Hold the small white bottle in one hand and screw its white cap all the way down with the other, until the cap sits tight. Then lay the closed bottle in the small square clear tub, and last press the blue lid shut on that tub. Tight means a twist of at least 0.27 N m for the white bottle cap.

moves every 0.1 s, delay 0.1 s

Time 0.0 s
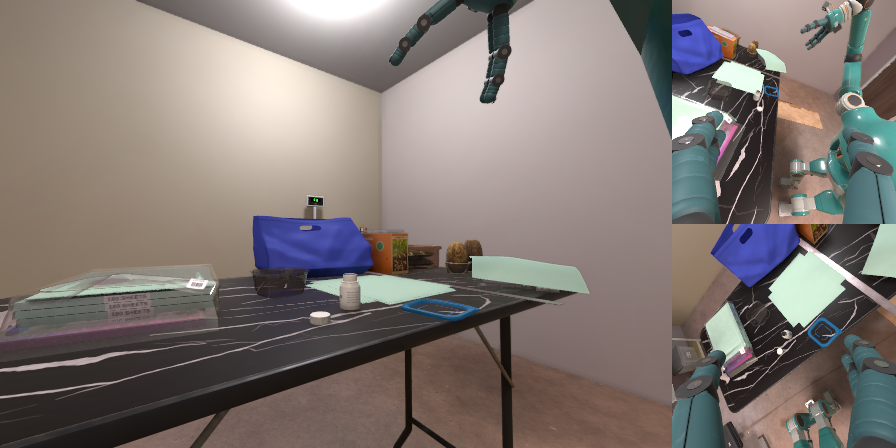C498 R541440353466582545592540498126t500425646i512574647m488574647e610441298 L418444302584541535550466420126t500575645i512426647m488426647e371472229

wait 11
R498501500500499500500
R495502501500496499500
R491503502501494498500e496498505
R488505502501492497500e496497505
R485507501501490497500e495499508
R482508502501488497500e493500511
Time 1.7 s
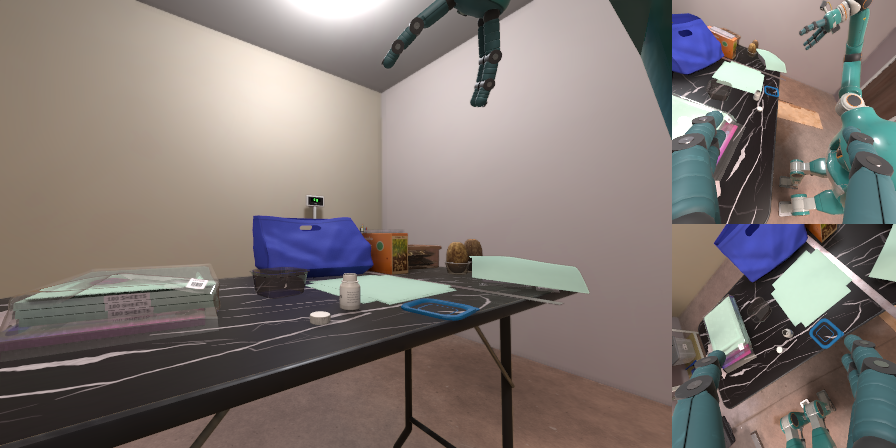C498 R537442354464583543593537506126t500425646i512574647m488574647e609440300 L418444302584541535550466421126t500575645i512426647m488426647e371472229

R479510502500486497500e492500512
R477512502500483497500e491501515
R476514502501482497500e491502515
R474517501501480498500e491504516
R473519501501479499500e491507517
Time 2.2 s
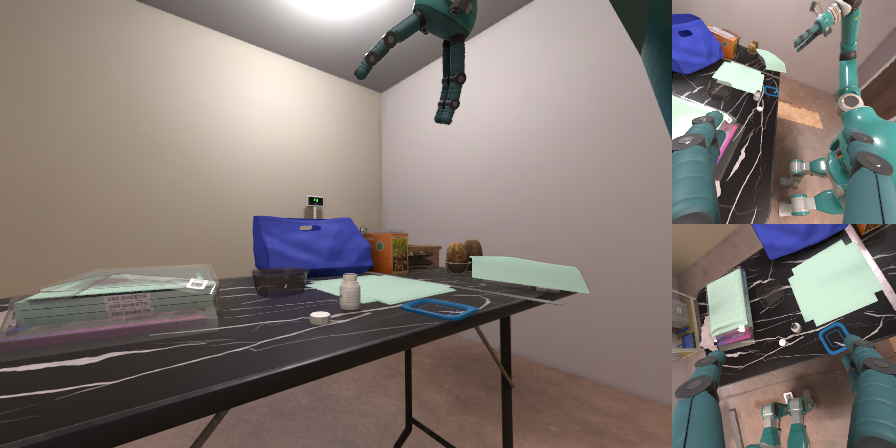C498 R525448354459585533590531532126t500425646i512574647m488574647e604441307 L418444302584541535550466420126t500575645i512426647m488426647e371472229

R474520500501478500500e491509518
R475521500500478501500e492513518
R476522499500478502500e492514517
R478523499501478504500e494517516
R481523499501479506500e496520516
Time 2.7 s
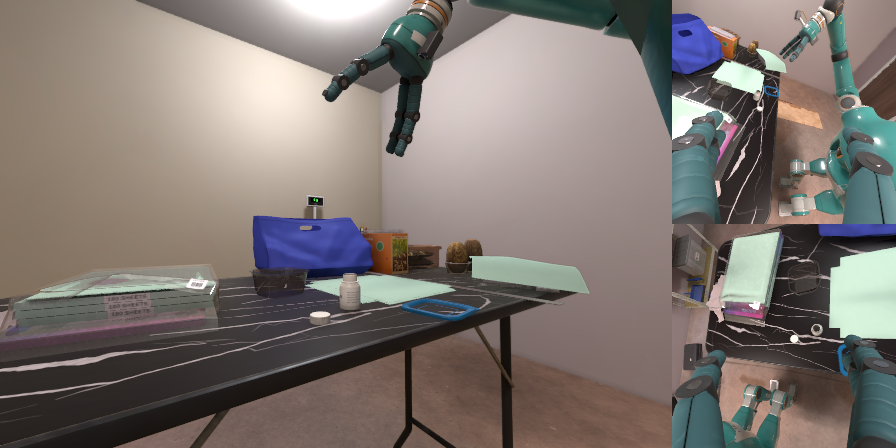C498 R511460354449585515569530566126t500425646i512574647m488574647e600446317 L418444302584541535550466421126t500575645i512426647m488426647e371473229

R483523499501480507500e496528517
R486522500501481509500e499524511
R490523502502482510500e503523506
R493522502503484511500e505526504
R497521504503486512500e506527502
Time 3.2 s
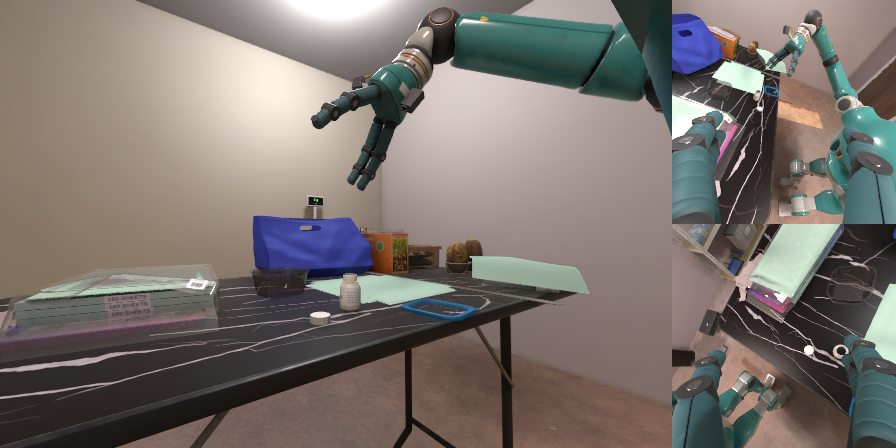C498 R502472353436577496536535587126t500425646i512574647m488574647e599459323 L418444302584541536550466421126t500575645i512426647m488426647e371473229

R501519505503489512500e509526498
R505517507505491512500e511526495
R508516508506493512500e513526492
R511515509506496512500e514522489 Le500499500
R514514510507497511500e515519487
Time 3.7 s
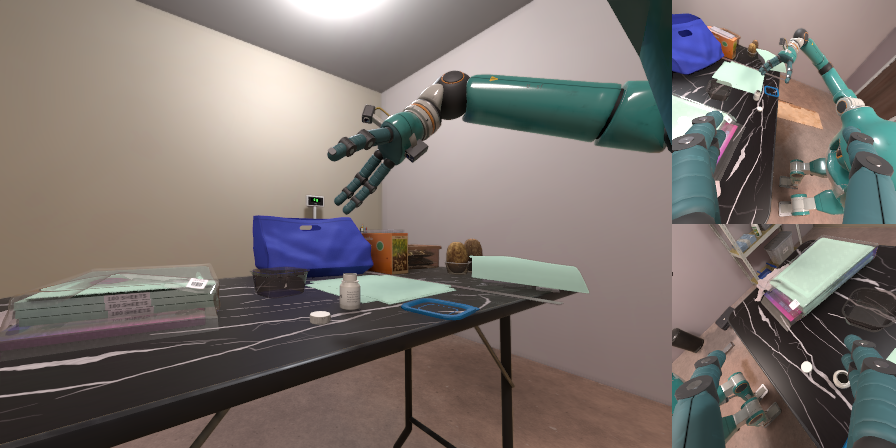C498 R503481356423563487511533594126t500425646i512574647m488574647e604473322 L418444302584541535550466420126t500575645i512426647m488426647e371472229

R517512511507499509500e514516486
R519510511508500508500e515512484
R520510510508501507500e514511484
R520509510508502506500e513510484
R520507510508503506500e512507484
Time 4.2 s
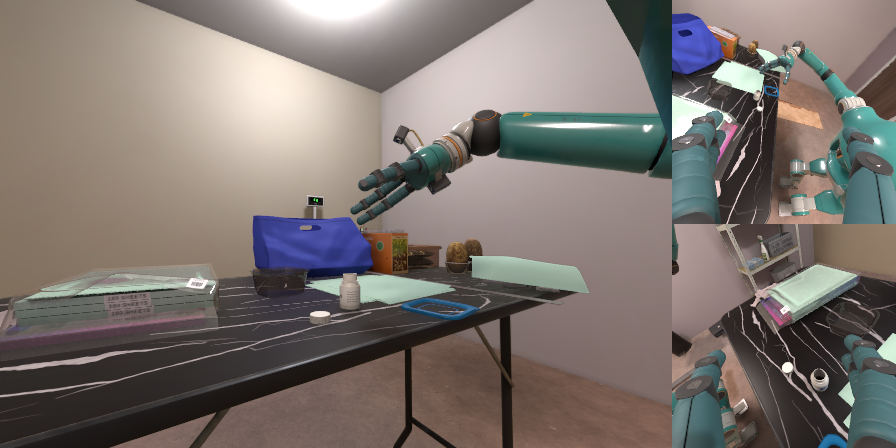C498 R512488362413549493503520598126t500425646i512574647m488574647e612481313 L418444302584541535550466421126t500575645i512426647m488426647e371473229

R520506509508503504500e513504482
R519505508507503503500e511503484
R517505507506503502500e508502488
R515504505505503501500e507503489
R512502504504502501500e505501492
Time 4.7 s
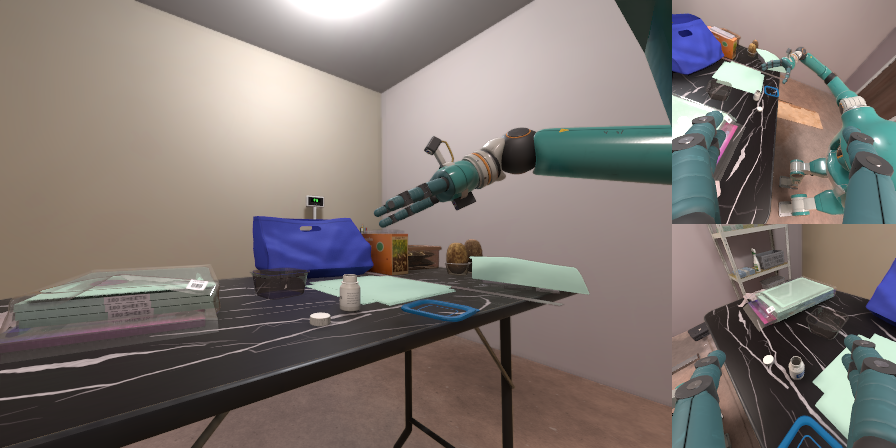C498 R523492367409542505508505600126t500425646i512574647m488574647e618484305 L418444302584541535550466421126t500575645i512426647m488426647e371473229

R509501503503501501500e505499492
R506501502502501500500
R502501501501501500500
hold
R500500500
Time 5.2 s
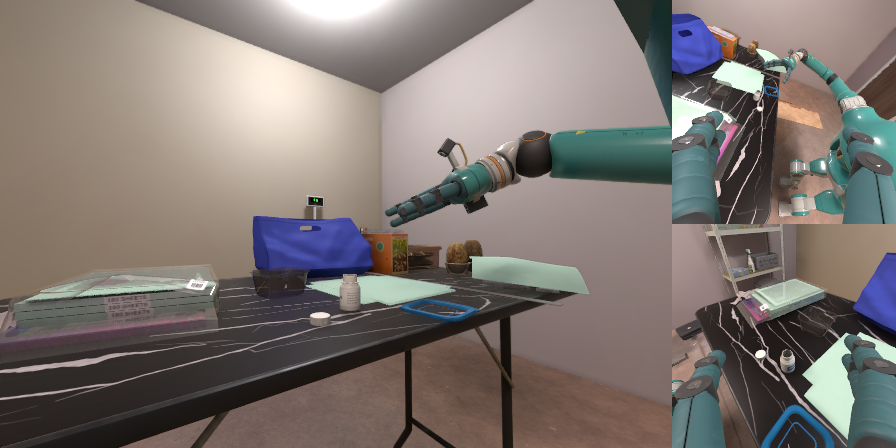C498 R528492369409541510511500599126t500425646i512574647m488574647e620485302 L418444302584541535550466421126t500575645i512426647m488426647e371473229

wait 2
R500501500t500508500i500492500m500492500 L503502502498497499500t500492500i500509500m500509500
R499503500500500501500t500512500i500488500m500488500 L507506504496492498500t500488500i500512500m500512500
R499507500500500502500t500511500i500489500m500489500 L513511508492485497500t500489500i500511500m500511500
R499509499500501503500t500509499i500490499m500490499 L518515511489479496500t500491500i500511500m500511500
R500511499500501504500t500507500i500489500m500489500 L523519514486474494500t500493500i500511500m500511500
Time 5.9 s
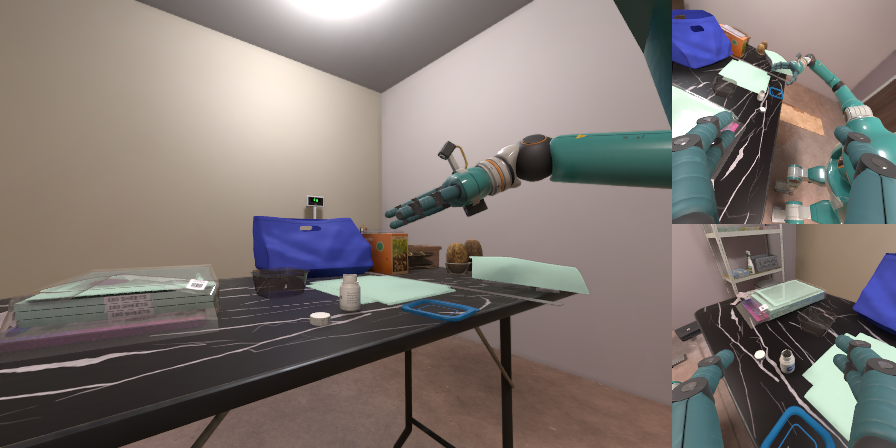C498 R527494369409539510511500599109t500436646i512562647m488562647e620486301 L421447304580542543559460430110t500564646i512437647m488437647e370474225

R500513500501501504500t500506500i500489500m500489500 L526522516484470493500t500494500i500511500m500511500
R499514500501501504500t500506500i500488500m500488500 L528523517483468493500t500494500i500511500m500511500
R499514500500501504500t500507500i500489500m500489500 L528522517483469493500t500494500i500511497m500511497
R499514500500500504500t500507500i500489500m500489500 L528522517483469493500t500493500i500511493m500511493
R499513500501500504500t500508500i500495500m500495500e500510496 L527521517483469493500t500492500i500512487m500512487
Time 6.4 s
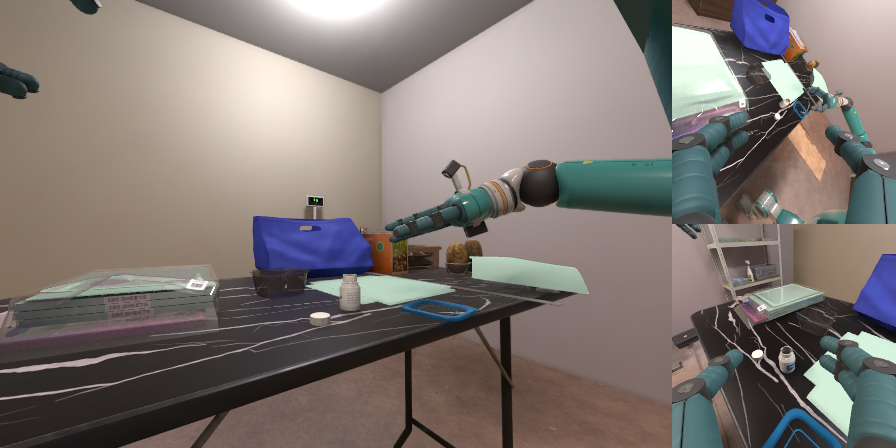C498 R527500369406533512513500599086t500445646i512548647m488548647e621493299 L434458312558549565577440478087t500555646i512452647m488452647e369467220

R499513500501501504500t500509500i500495500m500495500e501510494 L527521517484469493500t500491497i500511486m500511486
R499513499500501503500t500509500e500513494 L527521518484468493500t500491493i500504493m500504493
R499512499500501503500t500499500e498516495 L528522519483468492500t500491491i500503496m500503496
R498511500t500510499i500489499m500489499e496516498 L529522519483468492500t500490488
R497510500500500502500t500501500i500499500m500499500e496515498 L530524520483468490500t500490494
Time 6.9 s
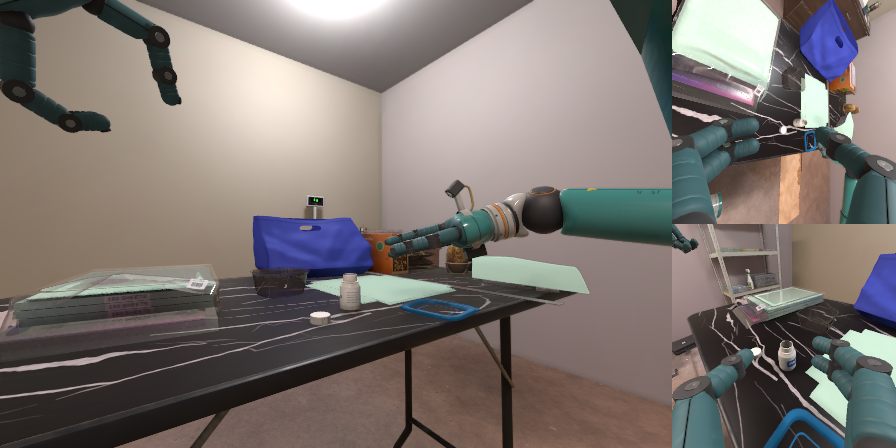C498 R526507368404526513514500599065t500457646i512539647m488539647e620500296 L448470322524566571563434541058t500542642i512468632m488468632e379455241

R497508500t500513498i500492499m500492499e496512500 L532526522484467486500t500490500i500506497m500506497
R497507501t500501500i500504500m500504500e497508500 L534529524486467483500t500503503i500500499m500500499
R496506501t500499500i500504500m500504500 L536531525488467481500t500501496i500499500m500499500
R496507501 L537532526488467479500t500499497i500502500m500502500
R497507501 L537533526488467478500t500502498i500499501m500499501
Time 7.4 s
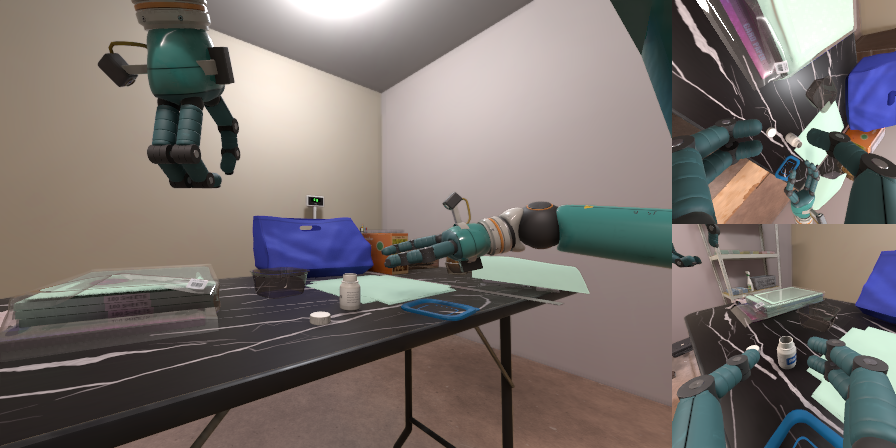C498 R525512368404524513514500599055t500463645i512535646m488535646e618506296 L467486335503584554501446584046t500533635i512470630m488470630e403453266

R497507501 L537533526489467478500t500500497
R496507500 L536532526490467479500
R496507500 L533532525489469480500
R496507500 L530532522489473483500i500499500m500499500
R497507501 L523533517490479488500
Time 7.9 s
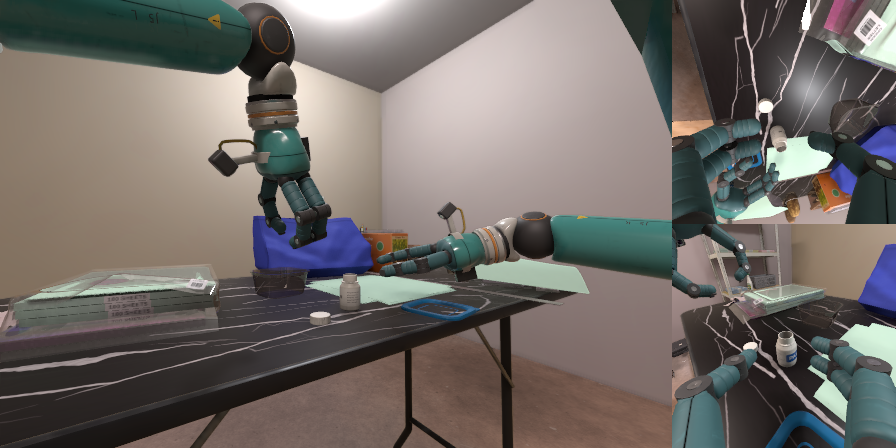C498 R523516369404524514514500599060t500461645i512538646m488538646e617508297 L487505348510593536434479572045t500532630i512470631m488470631e426465279

R497506501e496509500 L515533511490485493500
R497506500e495511500 L507529506491492497500
R497506500e495510500 L502526503493498500500
R497504500e497506500 L500519501495500502500
R498502500 L500512500497500502500
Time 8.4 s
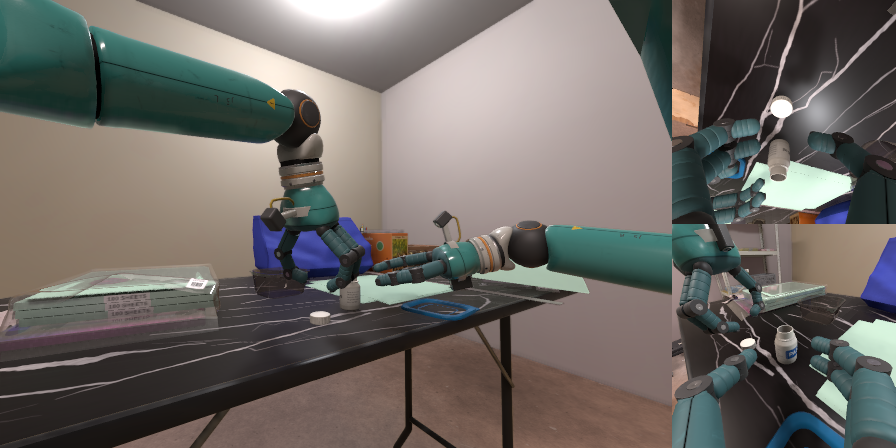C498 R521519369404524513514500599060t500461645i512538646m488538646e615512297 L495521354514597522417499556046t500532629i512469631m488469631e441473282

L500505500
R500500500
L500500501500500500500
hold
L500499500
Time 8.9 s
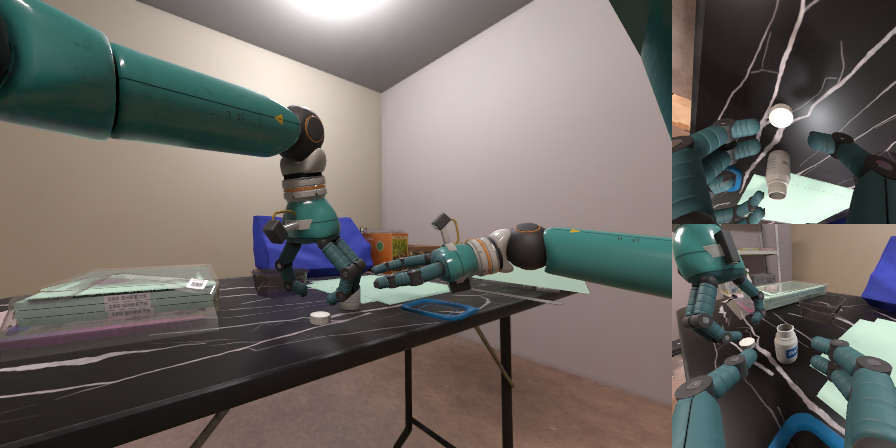C498 R520520369404524513514500599060t500461645i512538646m488538646e614513297 L495525354512597519417499556046t500532629i512469631m488469631e444474282

Lt500497500i500503500m500503500
R498501501 L500501500t500496499i500502499m500502499
R497503501 L500504499t500497500i500502500m500502500
R493505502 L500508499t500496499i500503499m500503499
R490507503t500503500i500497500m500497500 L500509499t500500501i500502500m500502500
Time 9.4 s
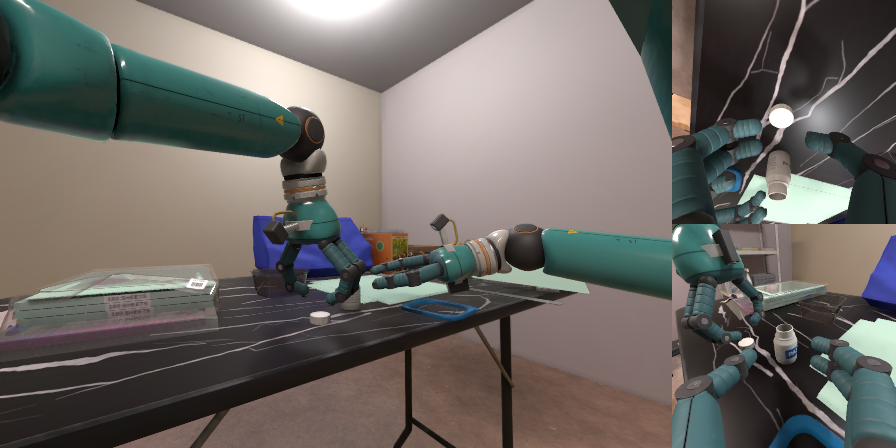C498 R520520369404524513514500599060t500461645i512538646m488538646e614513298 L495525354512597519417499556041t500529629i512471630m488471630e444474282

R487507503t500505500i500495500m500495500 L501511499t500498500i500502500m500502500
R486508503t500505500 L501512499t500501501i500500501m500500501
R486507503i500498500m500498500 L501510499t500501500
R487506502t500511498i500491499m500491499 L500507500
R489505501t500504500i500497500m500497500 L500505500
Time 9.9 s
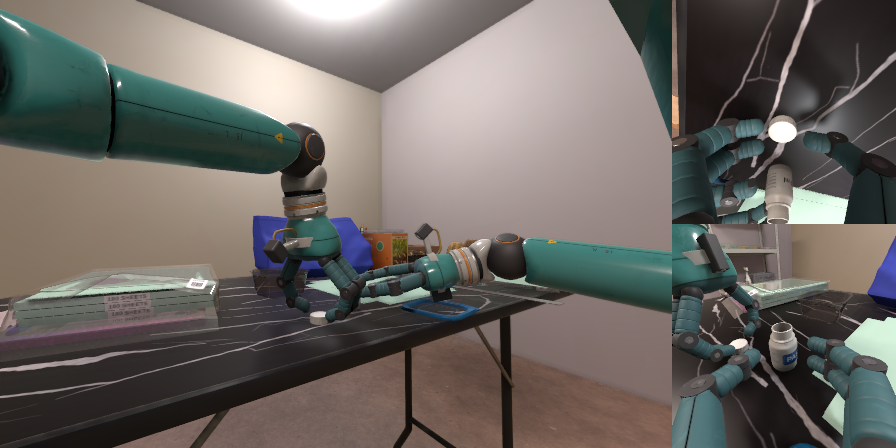C498 R513524371404524513514500599051t500466645i512534647m488534647e611515301 L495531353512597519417499556038t500528630i512473631m488473631e443478282

R492505501t500499500i500500501m500500501 L500504500
R495503501i500503501m500503501
R497502501i500502500m500502500
hold
hold
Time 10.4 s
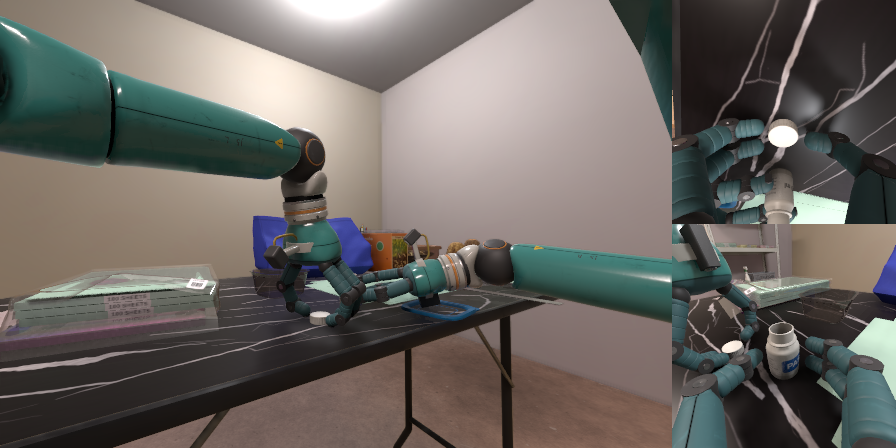C498 R509526371404524513514500599047t500468645i512531647m488531647e608516303 L496532353512597519417500556039t500529629i512473630m488472631e444478282

R500500500
Li500499501
Lt500496500i500503501m500504500
Lt500495500i500505500m500505499
L499502500m500505499
Lt500497500i500505500m500505500
Lt500498500
Lt500498500
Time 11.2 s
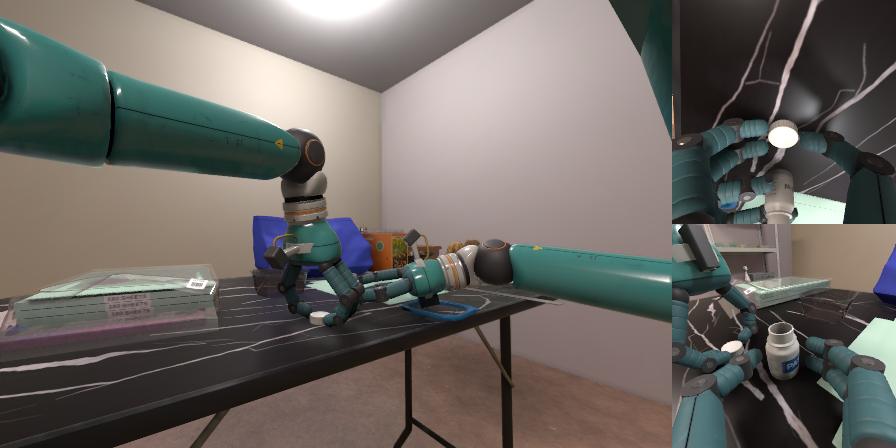C498 R509527372404524513514500599048t500467645i512532647m488532647e608516303 L496532353512597519417500556029t500524629i512478630m488478630e443478282

Lt500501500i500500501m500501500
Lt500496498i500504499m500504498
Lt500492496i500507498m500507497
Li500507498m500508497
Lt500494498i500506499m500505499
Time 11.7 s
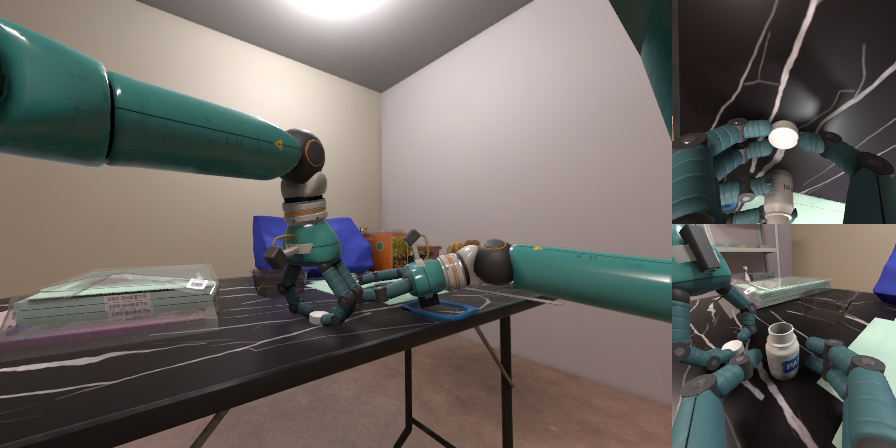C498 R509527372404524513514500599048t500467645i512532647m488532647e608516303 L495533353512597519417500556023t500521628i512481629m488482630e443478282

L499500499499500500500t500496499i500505499m500503499
L498501497498500501500t500497499i500503499m500502499
L496501494497500502500t500499500i500502500m500501500
L495501491496500503500
L493501489495500503500t500499500i500501500m500500501
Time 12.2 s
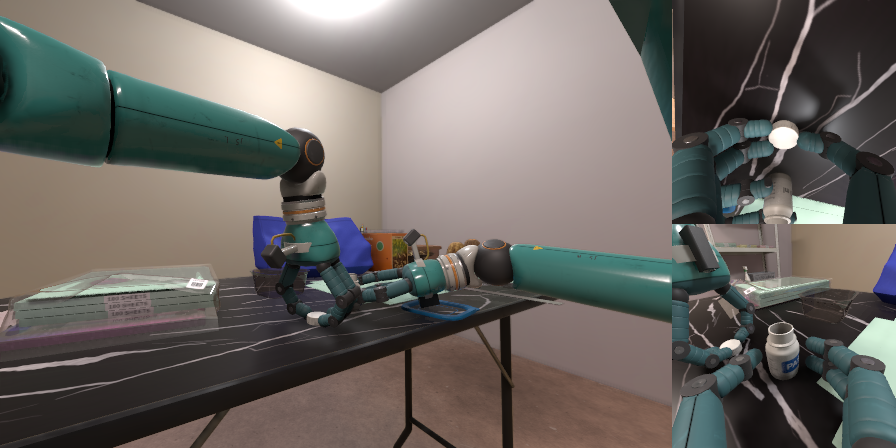C498 R509527372404524513514500599048t500467645i512532647m488532647e609516303 L494532352511598516417500556023t500521629i512481630m488483630e443478282

L492501488494500504500t500500499
L491502487494500504500
L492502487494500504500t500501500
L492501488494500504500t500500501m500499500
L494501489495500503500
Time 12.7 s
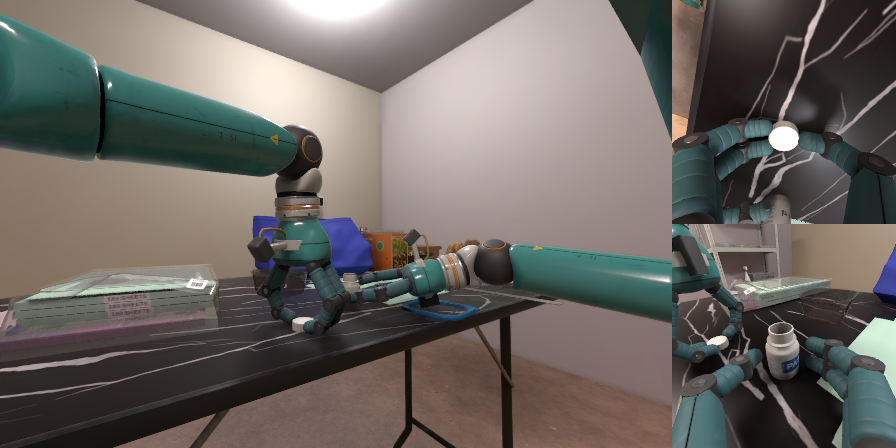C498 R509527372404524513514500599048t500467645i512532647m488532647e608516303 L490533345504600506417500556024t500522629i512481630m488482630e442477282

L495502492496500502500
L497502495
L499501498499500501500i500500501
hold
hold
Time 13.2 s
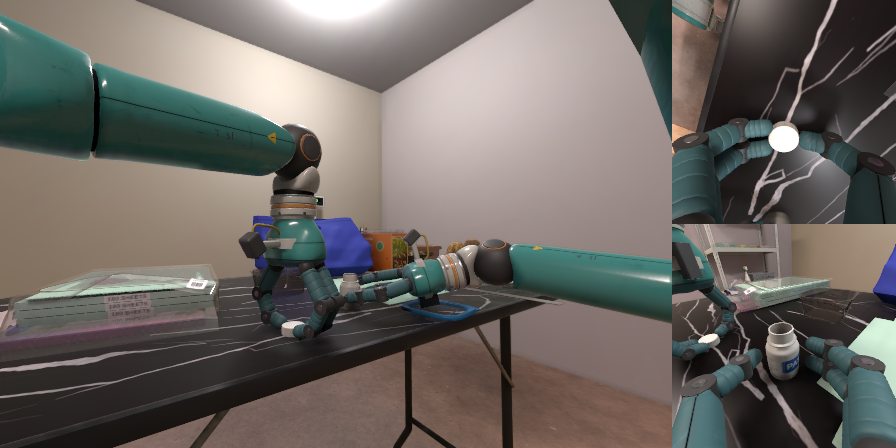C498 R509527372404524513514500599048t500467645i512532647m488532647e608516303 L487533341500600500417500556024t500522629i512481630m488481630e441477282

R500501500 L500501501
R499501499t500504500i500496500m500496500 L499502501t500499500i500501499m500501500
Rt500511500i500489500m500489500 Lt500496498i500504498m500503499
R500501500t500507499i500494499m500494499 Lt500493497i500506497m500506498
Rt500501500i500498500m500498500 Lt500490495i500508496m500508497
Rt500501500i500498500m500498500 Lt500491496
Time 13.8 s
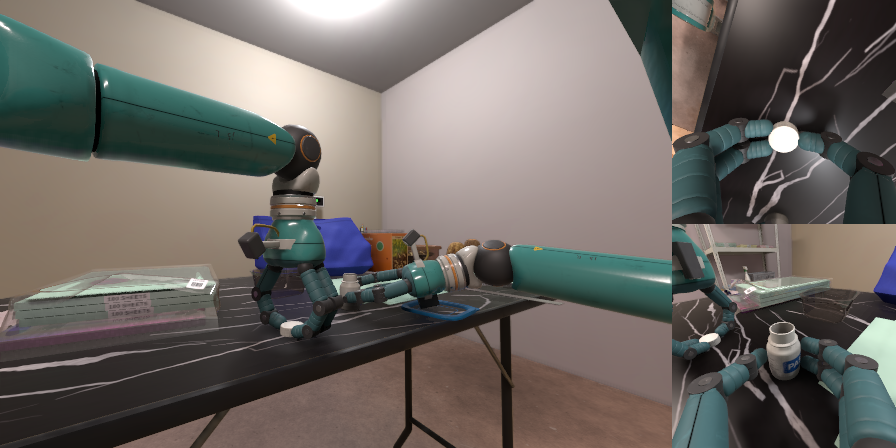C498 R509527371404524514514500599035t500473645i512526647m488526647e608517303 L487533341500600500417500556023t500522629i512482630m488482630e441477282

Rt500514496i500489497m500489497 Lt500490496i500509496m500508497
Rt500526490i500480493m500480493
Rt500530486i500476491m500477491 Lt500491496
Rt500527488i500478492m500478492 Lt500492497i500508497
R500497500t500525489 L500499500
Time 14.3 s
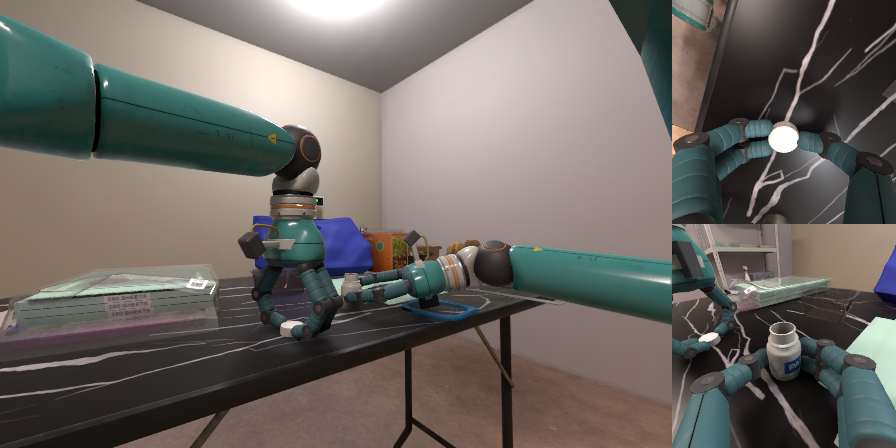C498 R509527371404524513514500599028t500478644i512523646m488523646e608517303 L487533341500600500417500556022t500521629i512482630m488482630e441477282

R500493500t500524490i500479493m500479493 L500497500m500507498
R499488500t500523490i500480493m500480493 L500490500500499500500t500494498i500507497m500506498
R498484498t500523491m500481494 L500482500500497500500t500496499i500505497m500505498
R493482491500498500500t500522491i500481494 L499472500500492500500m500504498
R486484483500495500500t500525489i500478492m500479492 L498464499500487500500
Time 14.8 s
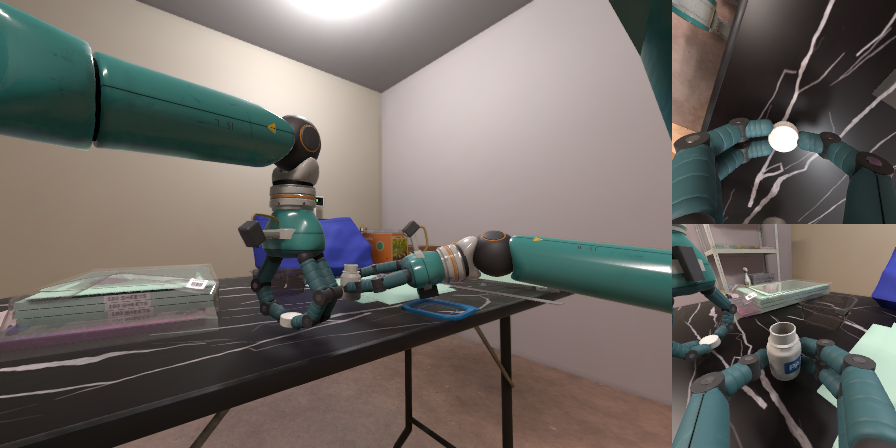C498 R508523371404524514514500599028t500478644i512523646m488523646e609514304 L487530341500600500416500555022t500521629i512482630m488482631e441475282

R477488473500493500500t500527487i500476491m500477491 L495458499500481500500t500496499
R470493465500491500500t500528487m500476491e497493509 L492459500500476500500
R464496459500489500500 L489465501500470500500i500504498
R463497457500488500500 L487474502500466500500t500496499
R466498460500489500500 L486483502500466500500
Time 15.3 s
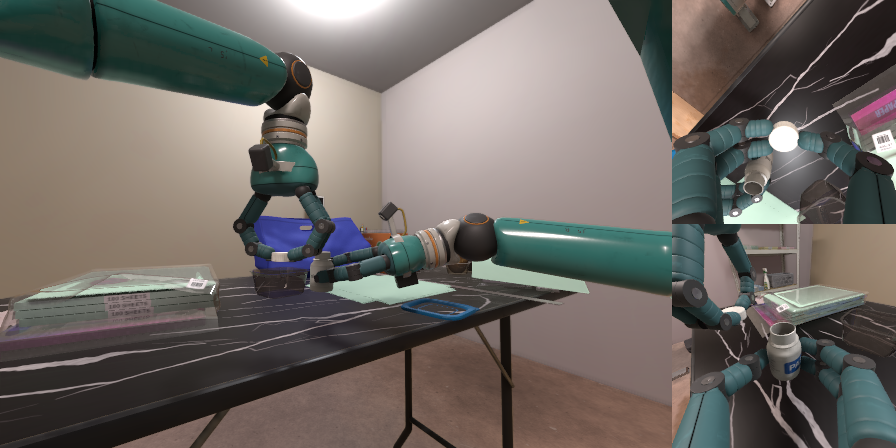C498 R494516355403524500500500600028t500478644i512523646m488522646e608510309 L483508341500600500401500517022t500521629i512482630m488482631e440463281

R471499467500491500500 L486488502500469500500
R479499476500494500500 L490493502500478500500
R487499485500496500500 L494496501500486500500
R495500493 L498498500500493500500m500503499
hold
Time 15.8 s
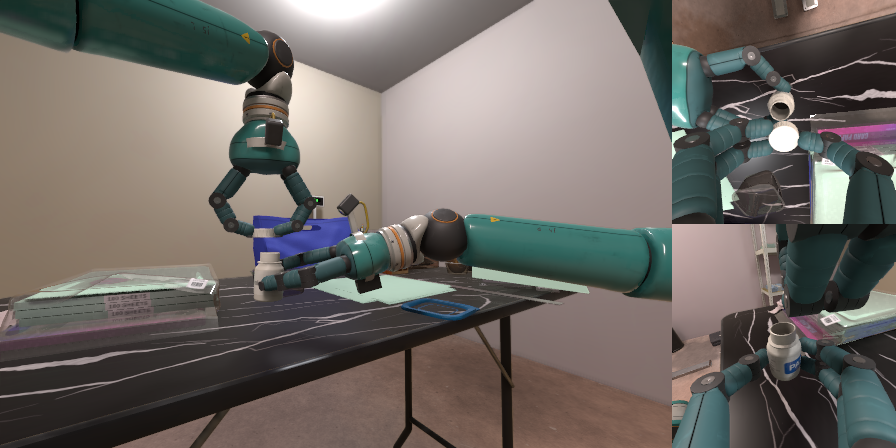C498 R480516339404524485485500599028t500478644i512523646m488522646e603510315 L477502342500600500405500469023t500521630i512482630m488482631e438460280

L500500500
hold
hold
L501501499
L501502498
L502503495
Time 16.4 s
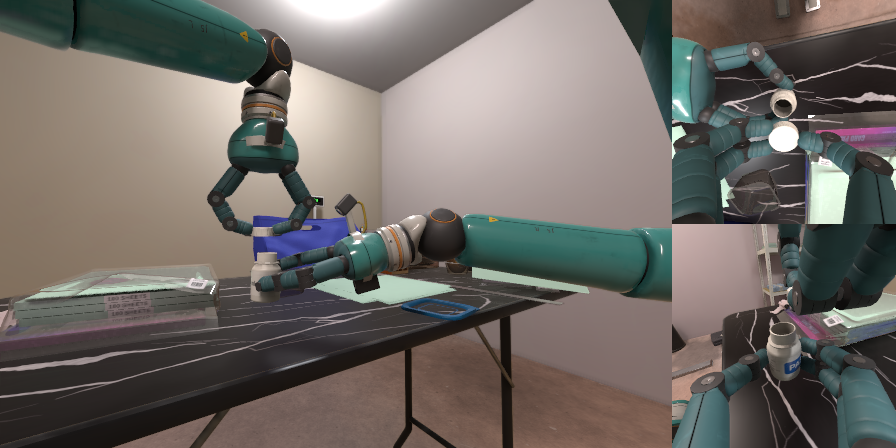C498 R480516338404524485485500599028t500478644i512523646m488522646e603510315 L477502342500600500406500467023t500521630i512482630m488482631e437460280

L503504493
L504505492
L504506492
L503506494
L501506496
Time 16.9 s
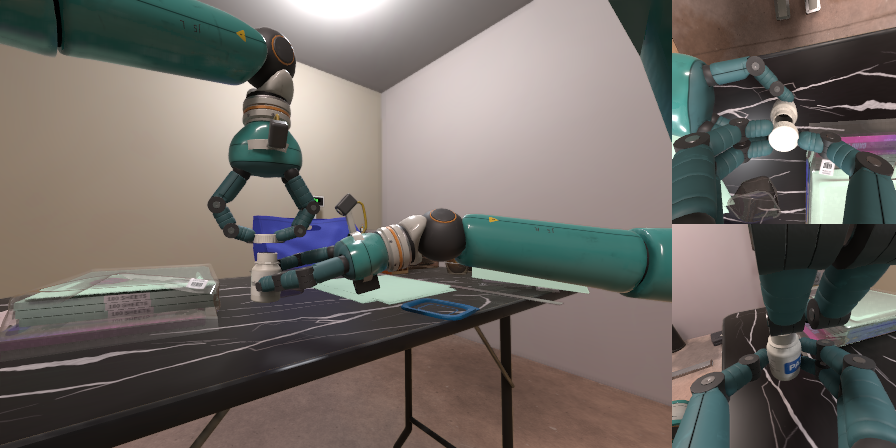C498 R480516338404524485485500599028t500478644i512523646m488522646e603510315 L479505338500600500406500467023t500521630i512482630m488482631e434462280

L501504498499500500500
L500502500
hold
L500501500
hold
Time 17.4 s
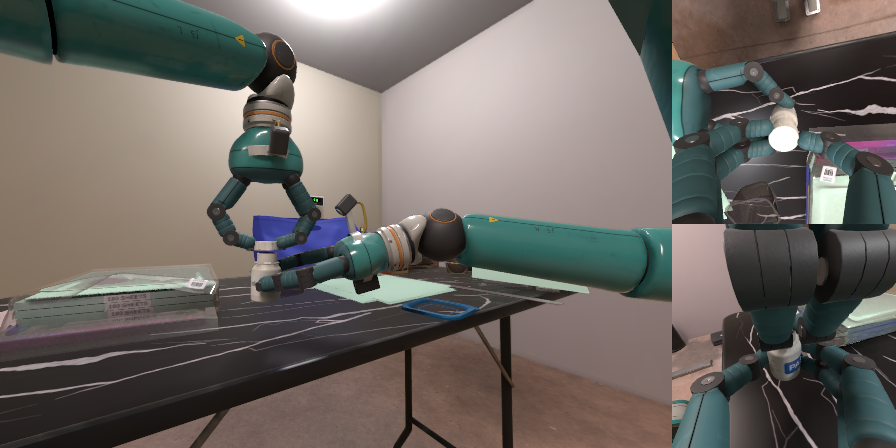C498 R480516338404524485485500599028t500478644i512523646m488522646e603510315 L479506337500600500406500467023t500521630i512482630m488482631e433463280

hold
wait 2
L501500500
L501502500
L500504500
L499504500
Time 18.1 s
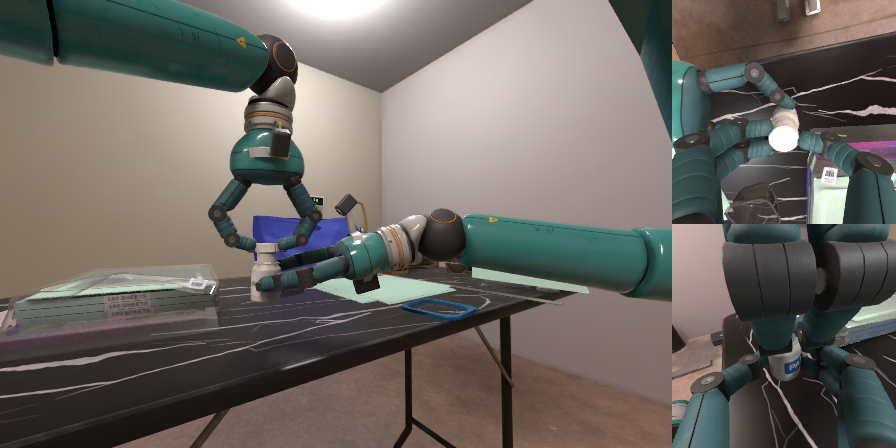C498 R480516338404524485485500599028t500478644i512523646m488522646e603510315 L479507337500600500406499467023t500521630i512482630m488482631e433463280

L500504500
L500504500
L500503500
R500500500 L500500500
Li500505497m500504498
hold
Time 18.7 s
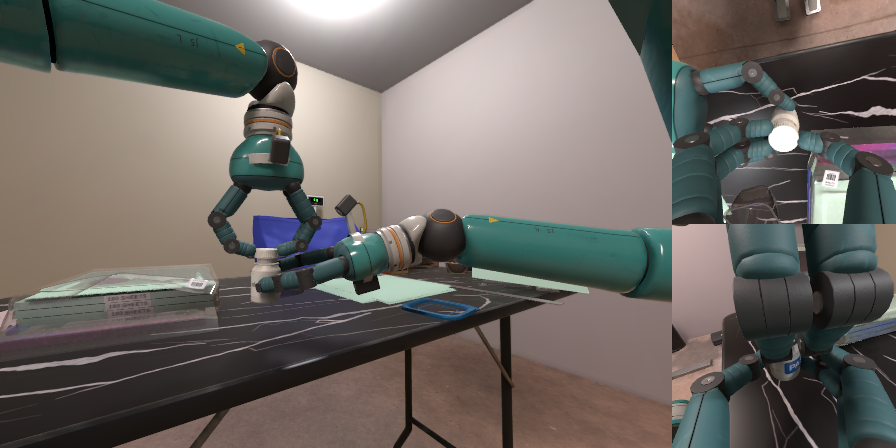C498 R480516338404524485485500599028t500478644i512523646m488522646e603510315 L479509337500600500406499467022t500521630i512482630m488482631e433464280

hold
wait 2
L500500500500501500500
L500500500500511500500t500493497i500507496m500506497
L500501500500524500500t500491496i500509496m500508497
L500501500500534499500
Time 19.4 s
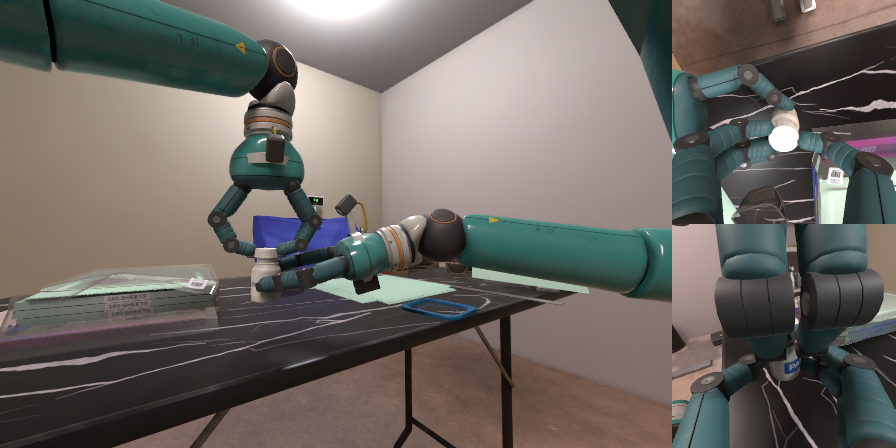C498 R480516338404524485485500599028t500478644i512523646m488522646e603510315 L479509337499600500402499479022t500521629i512482630m488482631e433464280

L500501501500540499500m500508496
L500501501500543500500t500490496i500510495m500509496
L500501500500544500500t500489495i500511494m500510495
L500501500500544500500t500488495i500512494m500511495
L500501500500543500500
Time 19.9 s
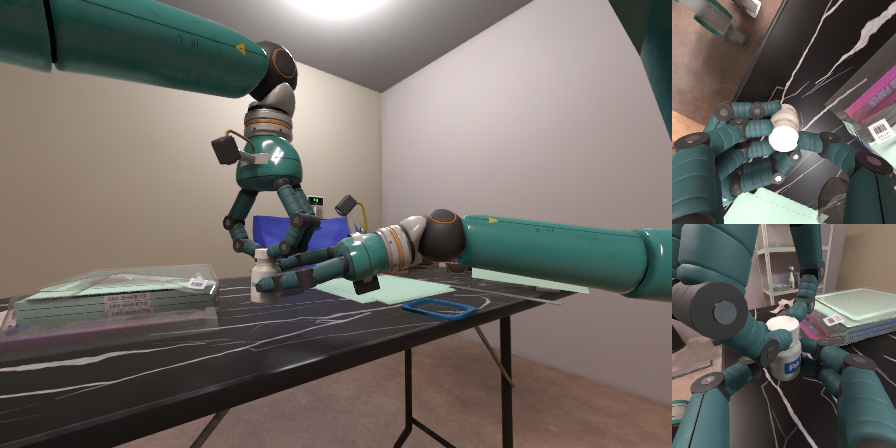C498 R480516339404524485485500599028t500478644i512523646m488522646e603510315 L479509337500600499411500545022t500521629i512482630m488482631e433464280

L500501500500543500500
L500501500500544500500
L500501500500543500500
L500501500500543499500
L501501500500544499500
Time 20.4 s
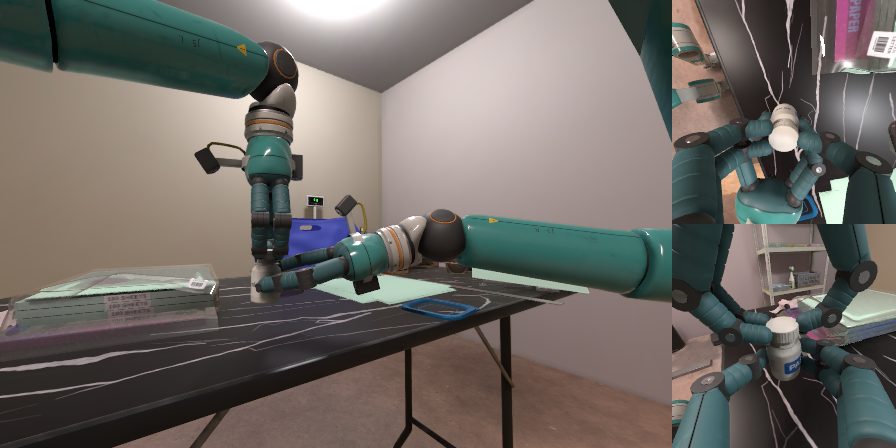C498 R480516339404524485485500599028t500478644i512523646m488522646e603510315 L480509337500600499480501598022t500521630i512482630m488482631e433464280

L500501500500543500500
L500501500501543500500
L501501500501543499500t500489495i500511495m500510495
L500501500500543499500
L501501500500544500500
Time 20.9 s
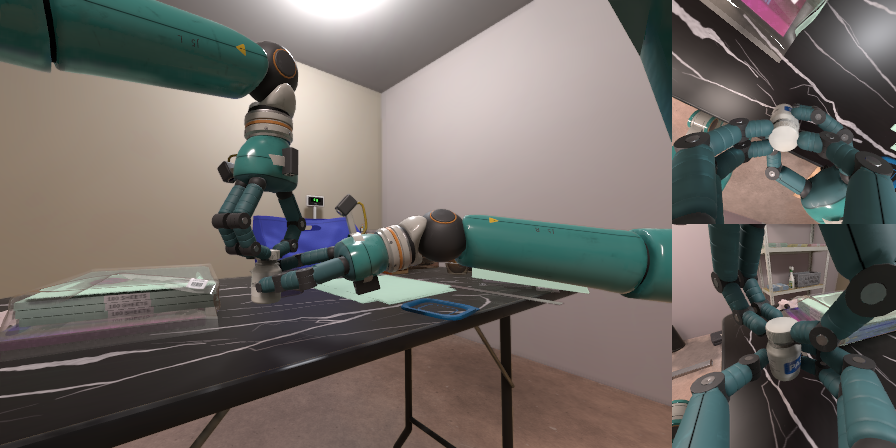C498 R480516339404524485485500599028t500478644i512523646m488523646e603510315 L480509337500600499551501586022t500521630i512482630m488482631e433464280

L501501500501544500500
L501500500501543499500
L500501500500543499500
L501501500500543500500i500511494
L501501500500543500500t500483490i500516491m500515491
